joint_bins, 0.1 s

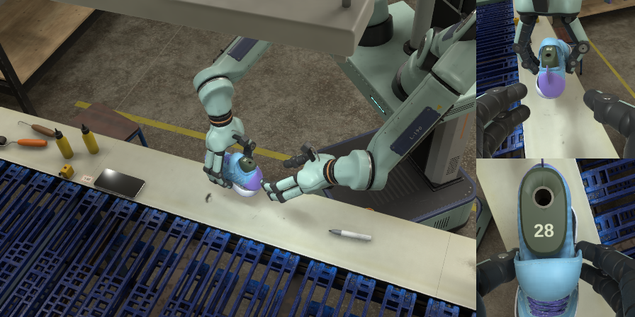R joints -40 79 -28 35 -4 87 -23, 686 221 120, 0 20 -98, 92 38 8, 61, tips 0 -48 176, 15 33 178, -15 38 178. L joints 51 25 23 108 28 53 -49, 596 336 191, 46 -68 -57, -84 -53 -4, 68, tips 0 47 177, 15 -44 178, -15 -44 178. Torso joints 444. Camera 918 1182 1302, -17 -64 -75, -93 36 -10

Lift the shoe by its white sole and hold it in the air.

129 129 128 124 126 133 123 78 128 128 128 128 128 128 128 128 128 128 128 128 128 128 128 128 115 128 128 128 128 128 128 128 128 128 128
